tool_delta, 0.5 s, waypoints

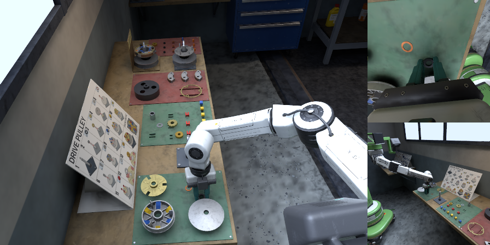R 24 898 593, 2 99 -12, 99 0 16, 25. Base. Camera 914, -3 68 73, 100 4 0

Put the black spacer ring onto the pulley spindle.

R503500502500500500511
